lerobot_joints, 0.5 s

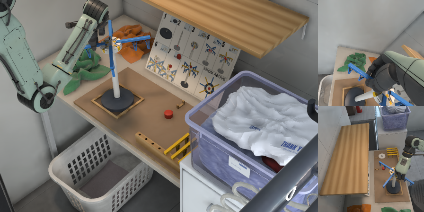R joints -26 4 122 29 -97 -37, 412 291 312, -2 3 -100, 26 96 3, 6, tips 21 43 147, 30 68 149, 9 67 148, -13 51 67. Torso joints 841. Camera 22 -1264 1437, 28 68 -68, 91 -41 -3
{"j1.pos": -26.4, "j2.pos": 3.6, "j3.pos": 121.5, "j4.pos": 28.9, "j5.pos": -97.3, "j6.pos": -36.8, "grip.pos": 5, "thumb_x.pos": 20.6, "thumb_y.pos": 42.6, "thumb_z.pos": 147.5, "index_x.pos": 30.3, "index_y.pos": 68.2, "index_z.pos": 149.0, "middle_x.pos": 9.0, "middle_y.pos": 66.5, "middle_z.pos": 148.1, "ring_x.pos": -13.3, "ring_y.pos": 50.7, "ring_z.pos": 67.3, "t1.pos": 840.5}

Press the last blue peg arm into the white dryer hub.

{"j1.pos": -28.1, "j2.pos": 3.5, "j3.pos": 123.3, "j4.pos": 25.4, "j5.pos": -97.1, "j6.pos": -31.4, "grip.pos": 0, "thumb_x.pos": 22.8, "thumb_y.pos": 68.8, "thumb_z.pos": 137.0, "index_x.pos": 28.2, "index_y.pos": 55.7, "index_z.pos": 144.2, "middle_x.pos": 7.2, "middle_y.pos": 52.9, "middle_z.pos": 141.8, "ring_x.pos": -13.3, "ring_y.pos": 51.7, "ring_z.pos": 67.3, "t1.pos": 839.6}
